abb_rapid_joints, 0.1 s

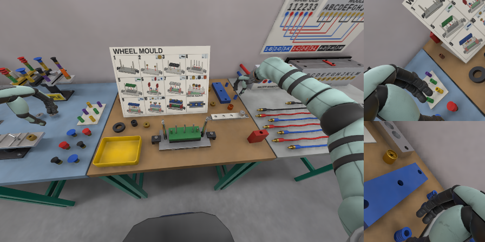R joints 78 62 -59 56 102 -61 16, 702 -381 905, 0 0 -100, 99 17 0, 30, tips 12 18 104, 20 61 106, 5 61 105. L joints 104 112 -76 132 109 -77 71, 436 331 1054, 0 0 -100, -100 0 0, 30, tips 13 -18 105, 20 -60 105, 6 -61 106. Torso joints 190. Base. Head -6 39. Camera 178 -8 1304, 64 -8 -76, -10 -99 2
T_ROB_R: MoveAbsJ [77.6,61.7,-59.1,55.6,102.0,-61.1,16.3], vmax, fine, tool0;
T_ROB_R: g_MoveTo 30.5;
T_ROB_R: Set_thumb [12.5,17.8,104.4];
T_ROB_R: Set_index [19.5,61.0,105.8];
T_ROB_R: Set_middle [5.4,60.7,105.2];
T_ROB_L: MoveAbsJ [104.0,112.2,-76.1,132.2,108.6,-77.0,70.6], vmax, fine, tool0;
T_ROB_L: g_MoveTo 29.6;
T_ROB_L: Set_thumb [12.6,-18.2,104.6];
T_ROB_L: Set_index [20.3,-60.2,105.1];
T_ROB_L: Set_middle [5.9,-60.6,105.5];
Set_torso [189.6];
Set_base [0.0,0.0,0.0];
Set_head [-5.8,38.7];

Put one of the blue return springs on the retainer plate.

T_ROB_R: MoveAbsJ [75.4,60.6,-59.0,55.0,100.6,-58.3,15.0], vmax, fine, tool0;
T_ROB_R: g_MoveTo 30.4;
T_ROB_R: Set_thumb [12.3,17.7,104.5];
T_ROB_R: Set_index [19.5,61.1,105.9];
T_ROB_R: Set_middle [5.4,60.9,105.3];
T_ROB_L: g_MoveTo 29.8;
T_ROB_L: Set_thumb [12.8,-17.9,104.6];
T_ROB_L: Set_index [20.3,-59.4,105.1];
T_ROB_L: Set_middle [5.9,-60.3,105.5];
Set_base [-0.1,0.1,0.0];
Set_head [-5.7,38.8];
